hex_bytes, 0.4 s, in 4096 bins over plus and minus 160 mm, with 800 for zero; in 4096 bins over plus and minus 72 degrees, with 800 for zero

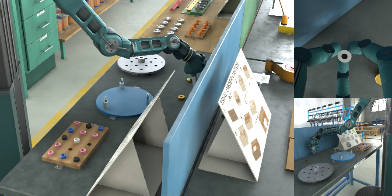R 242 893 1598, 32 94 -11, -95 31 -10, 14, tips 0 -13 152, 15 9 152, -15 8 152. Base. Camera 940, 1 50 86, 100 -1 0

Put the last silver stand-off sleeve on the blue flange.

8BD9C94C27A27FE87CFFF8008187FC7E07ED7F782B7EE7EC800800800
